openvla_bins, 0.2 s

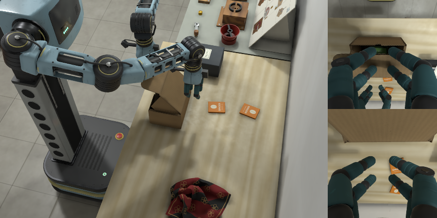R 116 -66 1486, 9 62 78, 26 -77 58, 21, tips 19 -19 130, 19 19 131, -19 19 131, -19 -19 131. L -56 -157 1483, 9 60 79, 26 -78 57, 19, tips 19 17 131, 19 -18 131, -19 -18 131, -19 17 131. Base. Camera 1311, -4 -59 -80

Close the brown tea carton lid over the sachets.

123 128 138 133 120 134 49 128 128 128 128 128 128 128 128 128 128 128 128 128 128 128 128 128 128 40 128 128 129 128 129 129 128 128 128 128 128 128 128 128 128
